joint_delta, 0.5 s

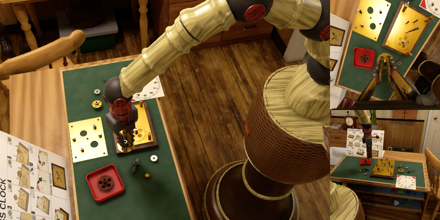R joints -11 29 28 80 0 43 -120, 661 120 162, 0 0 -100, -76 -65 0, 10. Torso joints 385. Base. Camera 556 718 1220, -3 -57 -82, -100 1 3

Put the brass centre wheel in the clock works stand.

R602450501537500513398490 B500500500
